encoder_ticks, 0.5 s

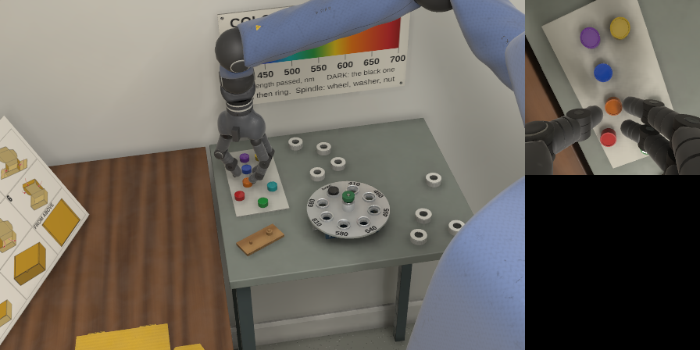R joints 107 3 -121 75 -65 24 -63, 870 92 49, -1 0 -100, -69 -72 1, 22, tips 0 -23 177, 15 21 178, -15 21 178. Torso joints 651. Camera -438 681 1226, 69 -33 -64, -47 -88 -5
3267,2082,672,2904,1306,2321,1329,22,0,-23,177,15,21,178,-15,21,178,651

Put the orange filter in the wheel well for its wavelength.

3260,2081,667,2903,1315,2311,1331,22,0,-23,177,15,21,178,-15,21,178,651
